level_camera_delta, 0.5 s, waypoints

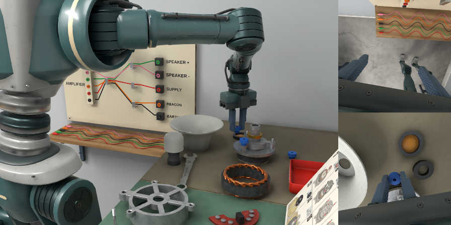R 219 414 1103, 1 100 0, 93 -1 36, 25. L -448 229 1414, 0 100 0, 86 0 -51, 110. Base. Camera 481, 0 31 95, 100 2 0

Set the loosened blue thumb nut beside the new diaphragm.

R495539510501623500494 L500500500 B500500500
